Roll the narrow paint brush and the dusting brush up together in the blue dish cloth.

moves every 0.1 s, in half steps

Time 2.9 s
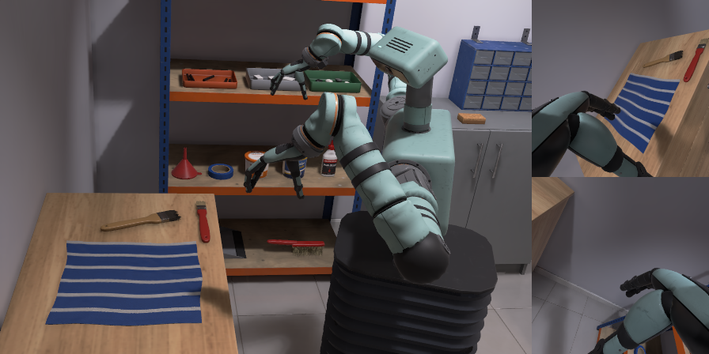C526 R531655712500600500403500522081t513490603i518589604m503590605e618625743 L517642530500600500597500478081t513510603i518411604m503411605e579642481

R503496499 L503496499
B502504505
B508513517
L500500496 B516525533
B523536547
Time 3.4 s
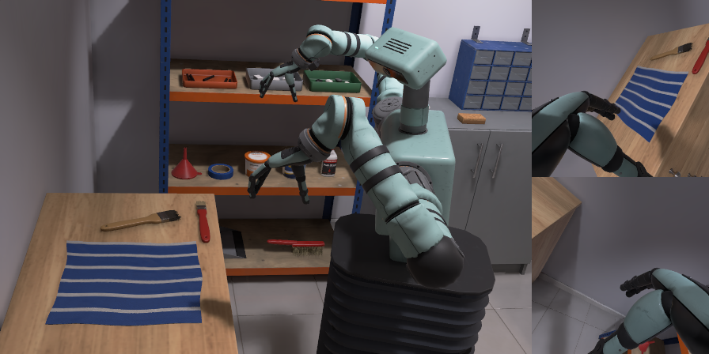C526 R520655701499600499401500515081t513490603i518589604m503590605e606626738 L519640519500600499599500485081t513510603i518411604m503411605e581642474

B527544557
R490498489 B529548562
B529548562
B526543557
L513492509 B521536547
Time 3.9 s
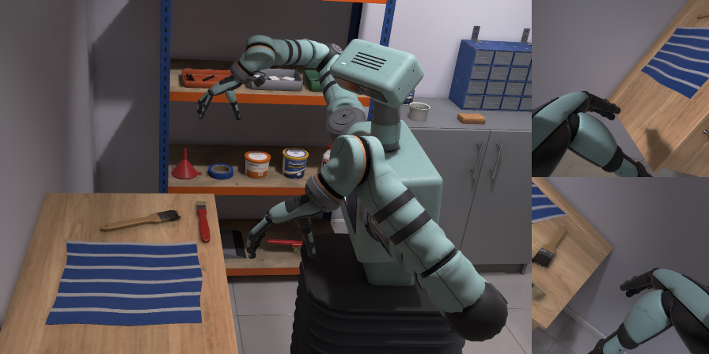C526 R480655653501600501400501493081t513490603i518589604m503590605e559625711 L520642475501600501600499507081t513510603i518411604m503411605e593642449

B515525534
B508513518
hold
hold
hold
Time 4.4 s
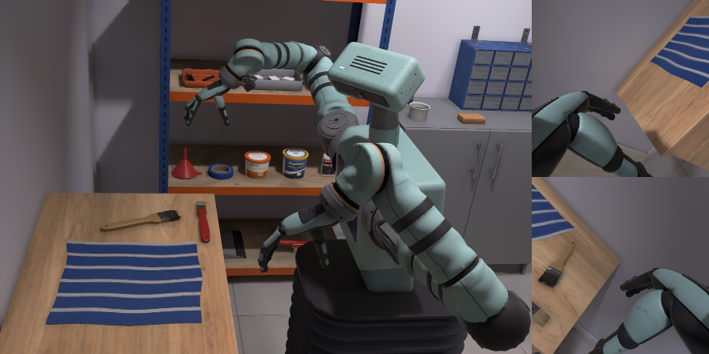C526 R476655645500600500401500488081t513490603i518589604m503590605e548625702 L524641469500600500599500512081t513510603i518411604m503411605e598642442

hold
hold
hold
hold
hold
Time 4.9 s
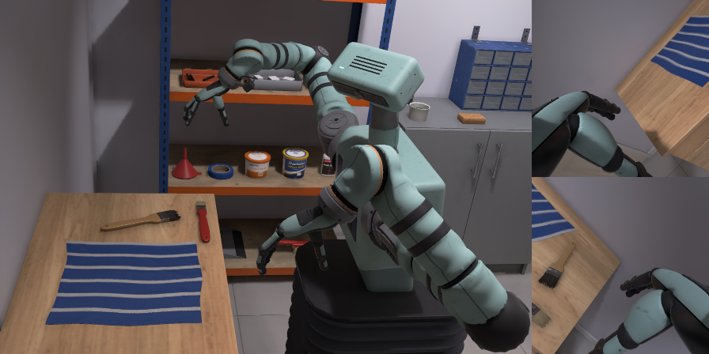C526 R475655643500600500401500488081t513490603i518589604m503590605e546626702 L524642467500600500599500512081t513510603i518411604m503411605e598642442

hold
hold
R500504500 L500504500
R498520499e496520499 L498518499e496520499
R498536499e497536497 L498534499e491540498
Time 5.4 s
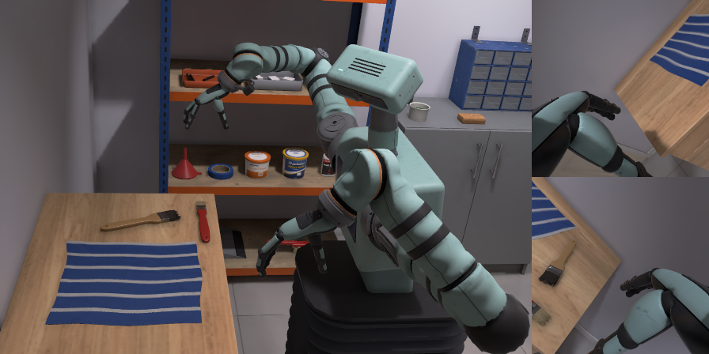C526 R475659644500600500401500488081t513490603i518589604m503590605e546627702 L523645468500600500599500512081t513510603i518411604m503411605e598644442

R500546500500500497500e503538497 L497546500501500498500e491552498
R499548502e509528495 L499548502e497550500
R502544501e515520492 L502544501e497550500
R507538501e520514488 L507538501e496548502
R507532501500500503500e527506483 L507534501e499544502
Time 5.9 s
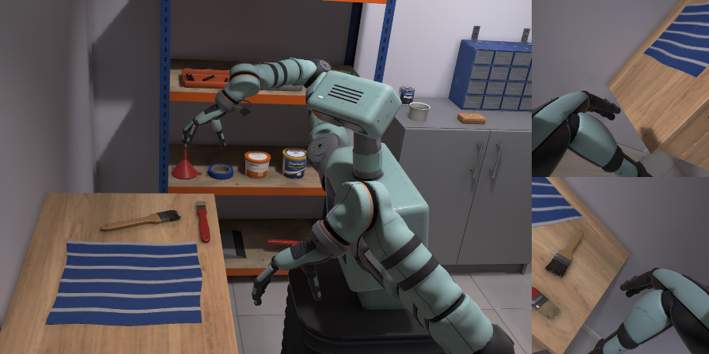C526 R475672644501600500401501488081t513490603i518589604m503590605e549634700 L523659468501600501599499512081t513510603i518411604m503411605e597658442

R506522502e528504479 L507524501499500502500e496534502
R506504502e524496481 L507506501e497518503
Re515492489 Le502502501
hold
hold
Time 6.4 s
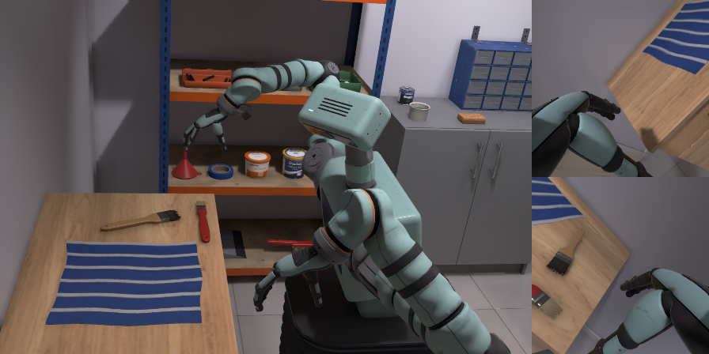C526 R476673644500600500401500488081t513490603i518589604m503590605e555633696 L524660468500600500599500512081t513510603i518411604m503411605e597663443

hold
hold
L499500502
L497500503
L494502508503504500500
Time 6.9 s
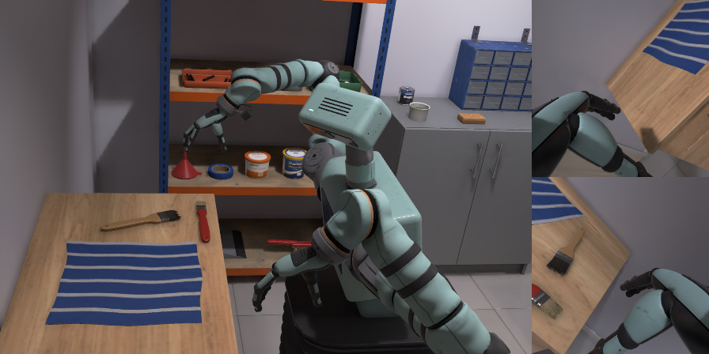C526 R475674644501600500401501488081t513490603i518589604m503590605e554634696 L523661468500600501599499512081t513510603i518411604m503411605e597663443

L490506512e485510493
L486510514503506500500e474514491
L480512517506508500500e474514491
L475514521506508500500e470508493
L473514527503510500500e465508492
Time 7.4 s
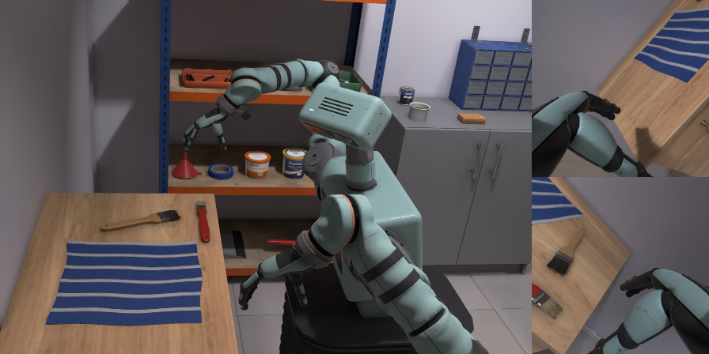C526 R475674644501600500401501488081t513490603i518589604m503590605e554634696 L517665473502600505600498505081t513510603i518411604m503411605e590665441

L472512531503510500500e460506492
L469512534501510498500e457502492
L468512536501512498500e453500494
L468510538500512497500e451494496
L469508540497510497500e452486499
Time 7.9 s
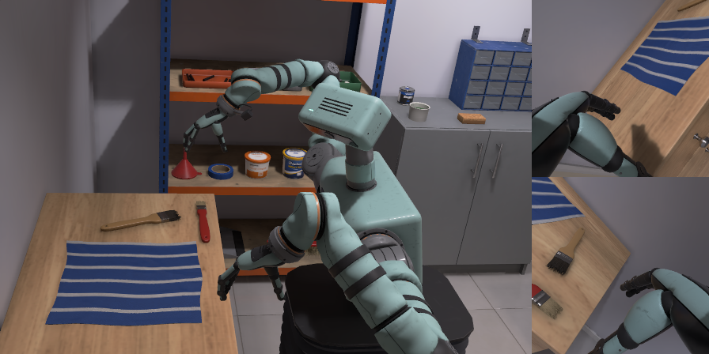C526 R475674644501600500401501488081t513490603i518589604m503590605e554633696 L508669483505600504600496494081t513510603i518411604m503411605e578665439

L471508538496508499500e457482501
L473506535496508499500e463478503
L476504532494506500500e466474506
L480502527493504499500e472472505
L482498521492500501500e475468508
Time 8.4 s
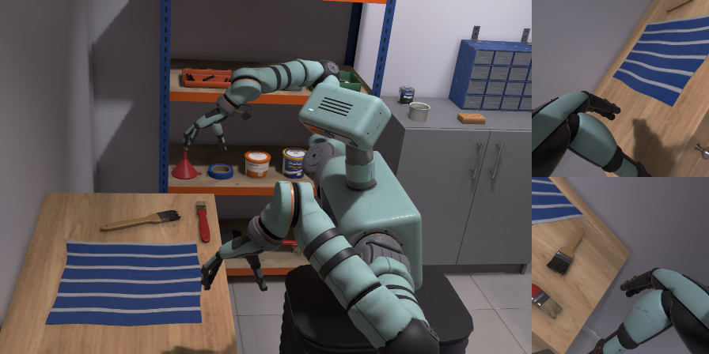C526 R475674644501600500401501488081t513490603i518589604m503590605e555633696 L501670492506600497599493489081t513510603i518411604m503411605e568657441

L483496514492498501500e482468509
R503498500 L486496507493496502500e492470509
L490494502495494503500e499474507
L494492498495492503500e505472507
L496492492496490505500e510478506
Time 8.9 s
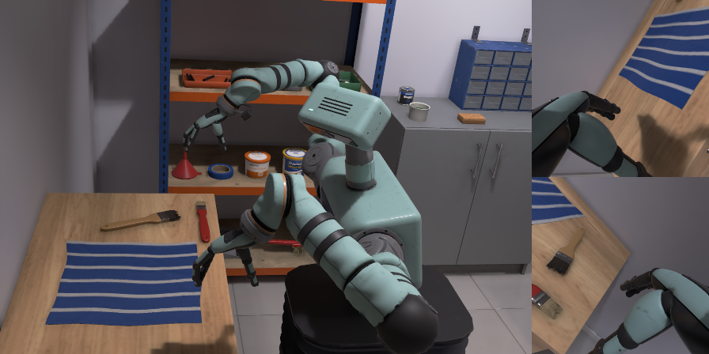C526 R475674644501600500401501488081t513490603i518589604m503590605e554633696 L497669492505600491600495495081t513510603i518411604m503411605e566648443

L499492489499490504500e515482507
L500494487500490503500e516486506
L502492486502488504500
L503494484503488505500
L503496487505492504500e516498500
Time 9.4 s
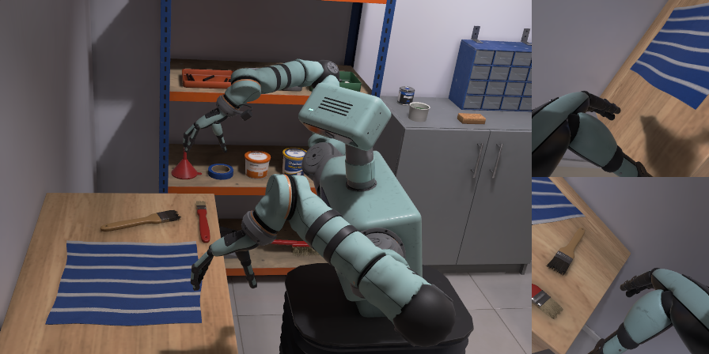C526 R475674644501600500401501488081t513490603i518589604m503590605e554633696 L497668488502600493600498506081t513510603i518411604m503411605e572644445

L505496488505492504500e514504499
L503496490505494504500e513506497
L505496491506494502500e511506499
L505496494506494502500e508504499
L504498495503496503500e507504498
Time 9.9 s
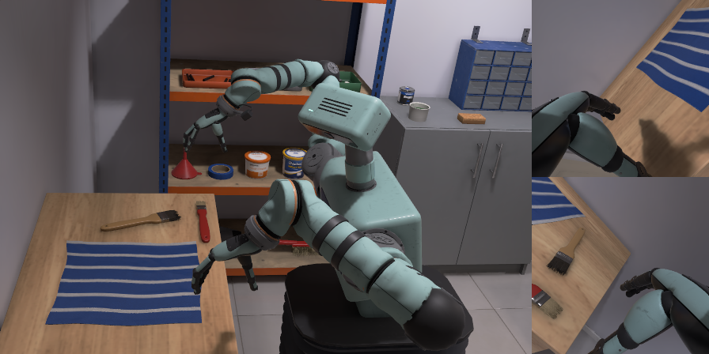C526 R475674644501600500401501488081t513490603i518589604m503590605e554634696 L497668486499600499599501511081t513510603i518411604m503411605e576646444

L503498497503498503500e504504498
hold
L503498500
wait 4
L504496501
hold
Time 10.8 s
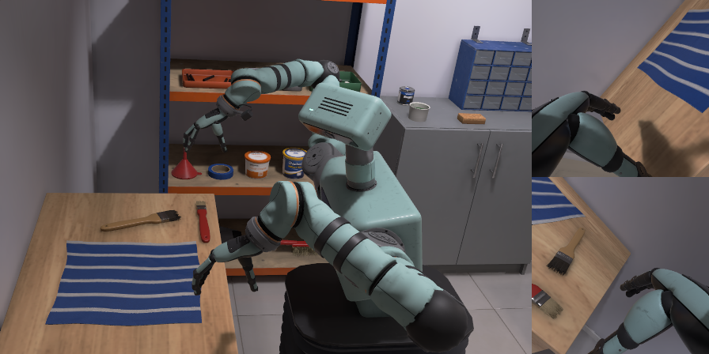C526 R475674644501600500401501488081t513490603i518589604m503590605e554633696 L497668486499600500599501512081t513510603i518411604m503411605e577646444

hold
L503496500
Re488520511
Re476538522
Re474540522
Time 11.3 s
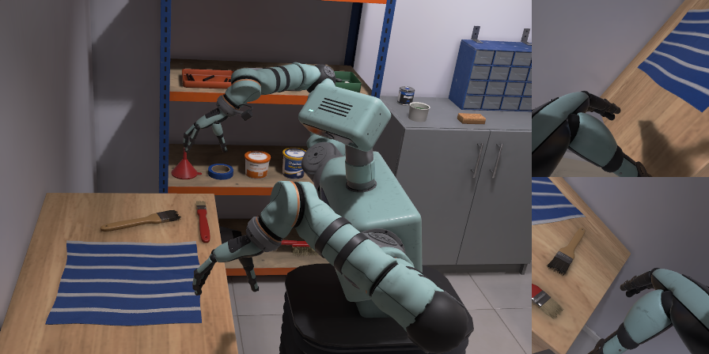C526 R475674644501600500401501488081t513490603i518589604m503590605e552637698 L497668486499600500599501512081t513510603i518411604m503411605e577647444

Re475534518
Re478528513
Re484522510
Re486518507
hold
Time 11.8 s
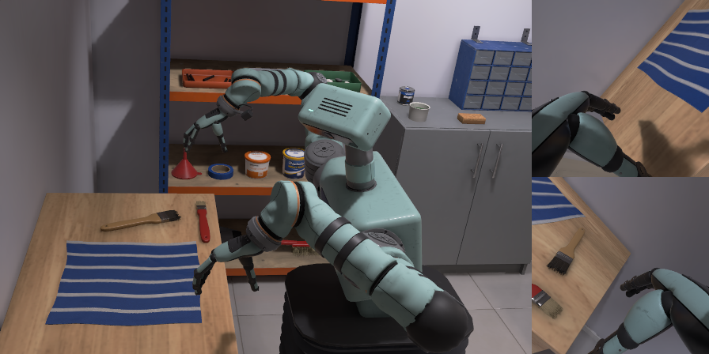C526 R475674644500600500401500488081t513490603i518589604m503590605e547644701 L497668486499600500599501512081t513510603i518411604m503411605e577647444

Re489510504
Re488514505
hold
Re492510504
hold
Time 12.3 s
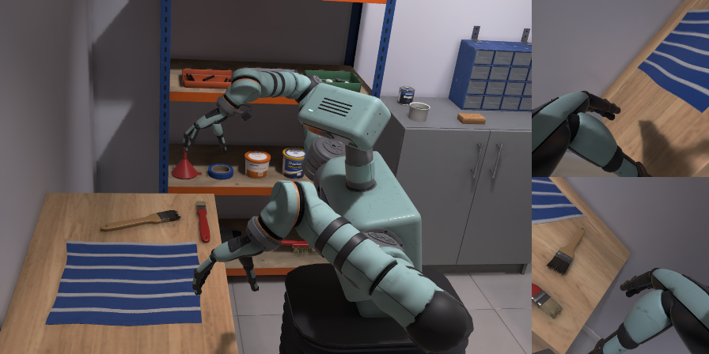C526 R475674644501600500401501488081t513490603i518589604m503590605e545647702 L497668486499600500599501512081t513510603i518411604m503411605e577647444

Re492508504
hold
R498496496499504502500t500505501i500495501m500495500 L499504504t500495501i500505501m500505500
R490500487500510500500t500510501i500490501m500489500 L488516511t500490501i500510501m500511500
R479502472500518500500t500511501i500487501m500488500 L472534518t500489501i500512501m500512500
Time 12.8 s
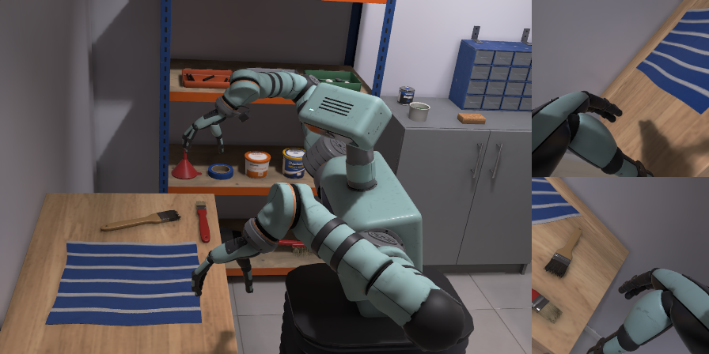C526 R474674642501600500400501494073t513496605i518581606m503582605e542647702 L495671488499600500599501512073t513504605i518419606m504418605e576646444

R467504459500530500500t500513500i500488500m500488500e438458469 L457552527t500487500i500512500m500512500
R458506447500538500500t500512500i500489500m500488500 L449562533500500503500t500489500i500511500m500512500
R452506436500544503500t500511500i500489500m500488500 L446566536t500498500i500500499m500501500
R448512431500548503500t500503500i500499500m500498500 L455558532t500488500i500507500m500505500
R448514431499550502500t501512499i500493499m500497499 L468544526t500496500i500503500m500504500
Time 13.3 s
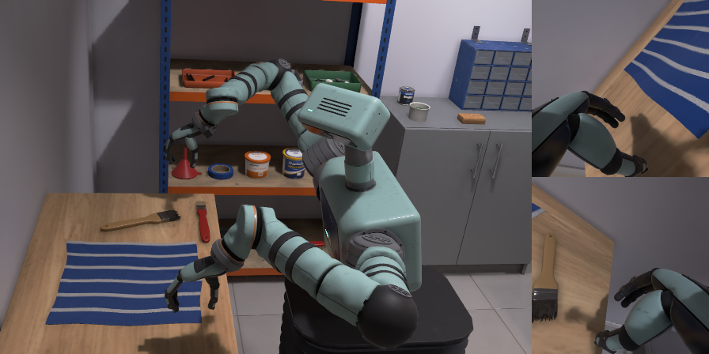C526 R460677626501600500406501534046t513510605i518568606m503569605e520632687 L482688496498600500599502512048t513490605i518430605m504428605e559646445

R450516432499550502500t500503500i500496500m500496500 L480526517i500505500
R450520435499550502500t500504500 L494508508t500495499i500504499
R450524435499548502500t500499500i500499500m500498500 Lt501484498i500511499m500505499
R452530436500548503500t500512498i500492499m500497499 Lt500501500i500500501m500501500
R455536444502546501500t500501500i500499500m500499500 Li500497500
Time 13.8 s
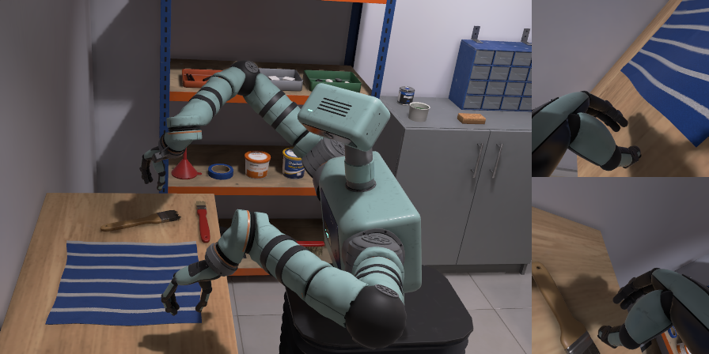C526 R445685607500600500432500573030t513519604i518560605m504564605e498627658 L480690498498600500599502512034t513482604i518437605m504434605e555647445

R465542455499542502500i500501500
R476542469499534502500 Li500498500
R487536487499524502500
R497522497499516502500
R502508501
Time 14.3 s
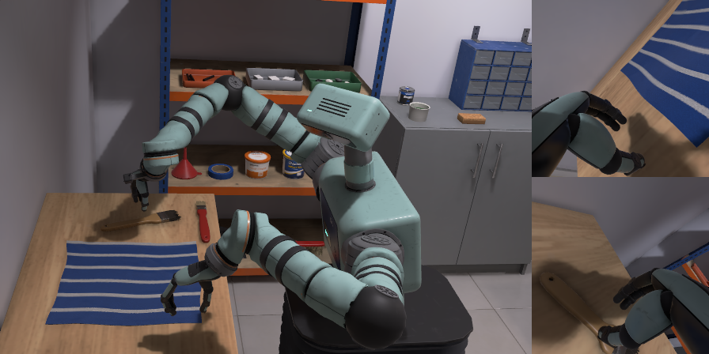C526 R440694601500600500453500588034t513516604i518563605m504564605e489633643 L480690498498600500599502512043t513489605i518433606m504433605e555647445

hold
hold
hold
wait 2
R503494505 L500496503
hold
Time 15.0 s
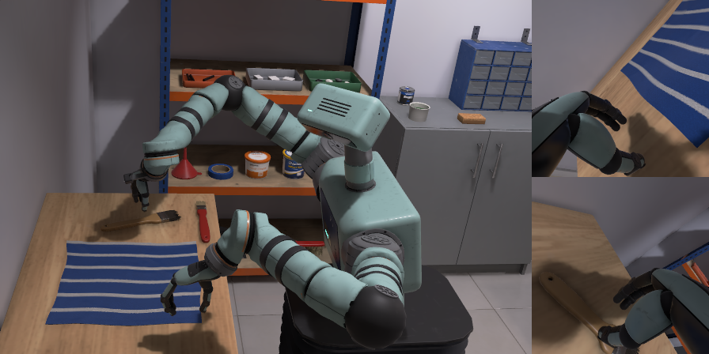C526 R440694602500600500453500588035t513516604i518563605m504564605e489633643 L480690498498600500599502512043t513489605i518433606m504433605e555647445

hold
hold
R500520503
R499542504
R499548504
R500544503
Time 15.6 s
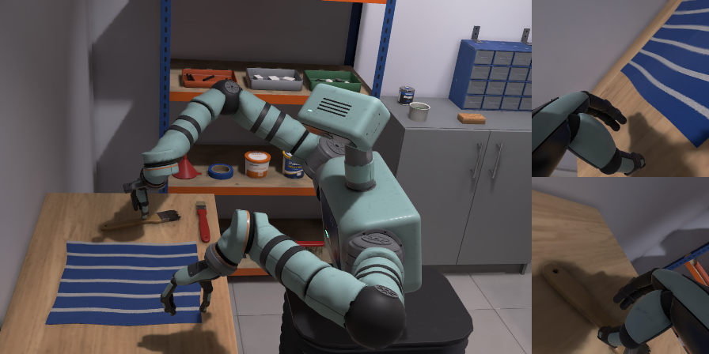C526 R439702602500600500452500588035t513516604i518563605m504564605e487637643 L480690498498600500599502512043t513489605i518433606m504433605e555647445

R502532501
R502520501 L503496503
R503508503
hold
Rt499499500m500499500
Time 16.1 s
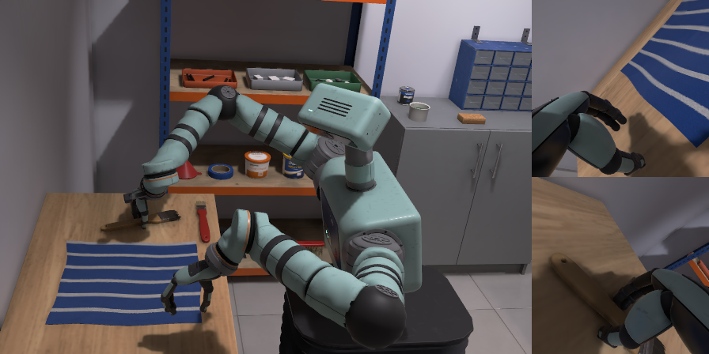C526 R439707602499600500452500588034t513516604i518563605m504564605e486640643 L480690498498600500599502512043t513489605i518433606m504433605e554647445

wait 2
R500498503
Rt499502500i500498500m500497500
R503496503t499508500i500492500m500492500
R503496503t500512500i500488500m500488500
Rt500511500i500489500m500489500
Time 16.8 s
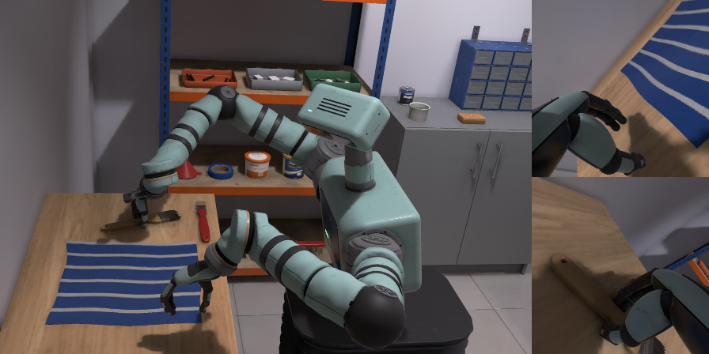C526 R439707602500600500453500588022t512522604i518556605m504556605e486640643 L479690498498600500599502512043t513489605i518433606m504433605e554647445

Rt501503499i500498499m500499499
Rt501507498i500498499m500500499
Rt501511496i500496498m500499498
R502490501t501510497i500494498
R502480501i500493498m500496499
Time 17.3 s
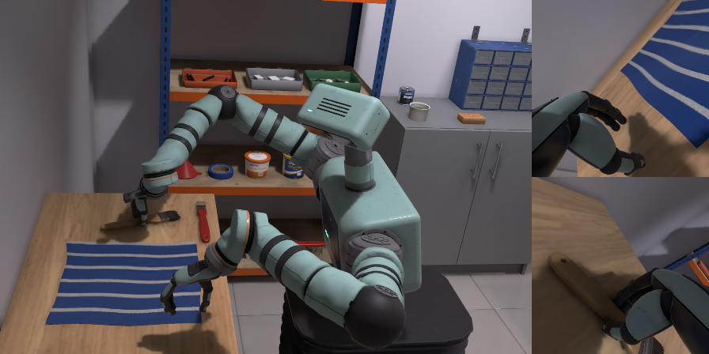C526 R439706602500600500453500588018t513525604i518555605m503555605e486639643 L479690498498600500599502512043t513489605i518433606m504433605e554647445

R503466500m500495499
R504458495t500509498i499493498
R506460490
R506468487
R504482493
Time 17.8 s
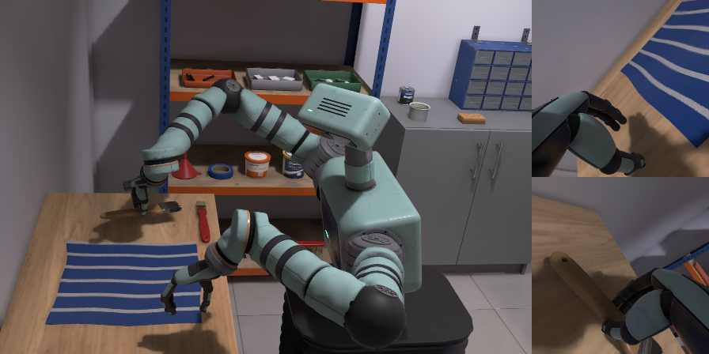C526 R440697600499600500453500588017t513524604i517554605m503554605e488634641 L480690498498600500599502512043t513489605i518433606m504433605e555647445

hold
hold
R503494490500494500500
R508492475500484500500
R511490459500474500500
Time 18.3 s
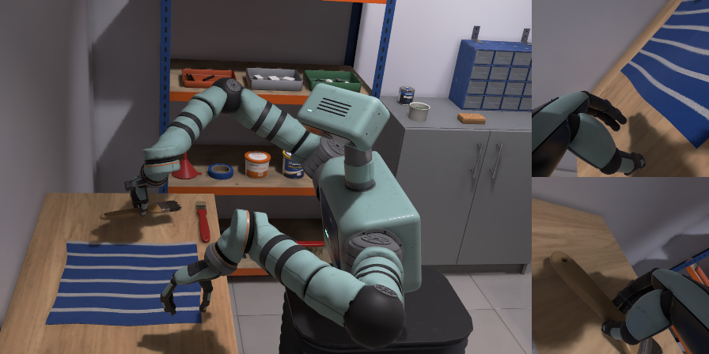C526 R440696596500600500448500585017t513524604i517554605m503554605e488633639 L479690498498600500599502512043t513489605i518433606m504433605e554647445

R512490445500466500500
R515492432500458500500
R516494425498452499500
R517496420497450500500
R517498420499450502500
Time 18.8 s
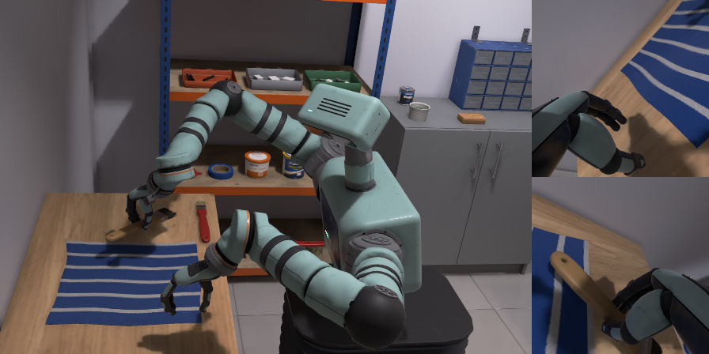C526 R443695577500600500418500557017t513524604i517554605m503554605e488633632 L480690498498600500599502512043t513489605i518433606m504433605e554647445

R516500422499450502500
R517502420498450499500
R517506423498450499500
R516510425499452502500
R514514433499456502500
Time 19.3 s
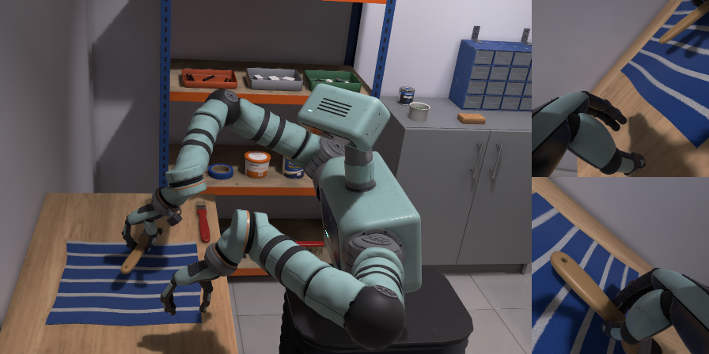C526 R447697554500600501401500513017t513524604i517554605m503554605e487636623 L480690498498600500599502512043t513489605i518433606m504433605e554647445

R512516442497462500500e488532480
R508520462497470500500e488532490
R504520483499480502500e490528497
R504520495500490500500
R502518501
